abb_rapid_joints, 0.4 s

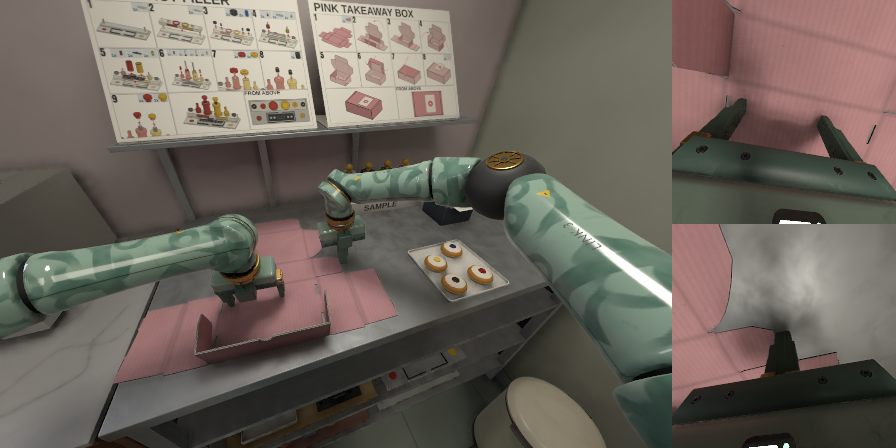R joints 112 23 -118 70 -102 87 -157, 616 -185 14, 1 -7 -100, -9 -99 7, 0. L joints 101 19 -97 93 101 -92 100, 559 44 17, 26 -2 -97, -8 -100 0, 100. Torso joints 232. Base. Head -18 35. Camera 194 -27 443, 78 -25 -57, -31 -95 0
T_ROB_R: MoveAbsJ [112.3,22.5,-117.6,70.4,-101.5,87.4,-156.6], vmax, fine, tool0;
T_ROB_R: g_MoveTo 0.0;
T_ROB_L: MoveAbsJ [101.1,18.9,-97.3,93.3,101.4,-92.5,100.2], vmax, fine, tool0;
T_ROB_L: g_MoveTo 99.6;
Set_torso [231.9];
Set_base [0.0,0.0,0.0];
Set_head [-18.1,35.1];

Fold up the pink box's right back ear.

T_ROB_R: MoveAbsJ [112.2,22.0,-117.5,69.6,-101.4,87.5,-156.9], vmax, fine, tool0;
T_ROB_L: MoveAbsJ [99.6,18.9,-97.6,92.5,100.2,-91.2,99.3], vmax, fine, tool0;
Set_torso [231.0];
